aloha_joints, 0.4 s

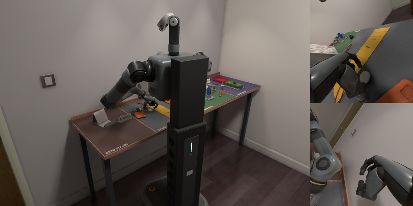R joints 44 56 -45 126 67 -45 5, 525 10 283, 17 30 -94, 38 86 35, 5, tips 17 31 108, 25 61 109, 6 44 75, -13 40 66. L joints 28 36 -50 91 -103 60 115, 412 -14 23, 5 -3 -100, 17 99 -2, 29, tips 17 -15 108, 27 -78 109, 6 -44 75, -13 -40 66. Torso joints 712. Base. Camera -1011 665 793, 81 -41 -41, -46 -89 -1
[0.482, 0.628, -0.872, 1.588, -1.794, 1.042, 2.016, 0.30, 0.017, -0.015, 0.108, 0.027, -0.078, 0.109, 0.006, -0.044, 0.075, -0.013, -0.040, 0.066, 0.773, 0.984, -0.780, 2.203, 1.173, -0.787, 0.093, 0.05, 0.017, 0.031, 0.108, 0.025, 0.061, 0.109, 0.006, 0.044, 0.075, -0.013, 0.040, 0.066, 0.712, 0.000, 0.000, 0.000]

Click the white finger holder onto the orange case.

[0.506, 0.591, -0.894, 1.512, -1.787, 1.072, 2.008, 0.14, 0.017, -0.028, 0.108, 0.026, -0.065, 0.109, 0.006, -0.043, 0.074, -0.013, -0.041, 0.066, 0.773, 0.984, -0.780, 2.202, 1.175, -0.786, 0.091, 0.05, 0.017, 0.031, 0.108, 0.025, 0.061, 0.109, 0.006, 0.044, 0.075, -0.013, 0.040, 0.066, 0.712, 0.000, 0.000, 0.000]
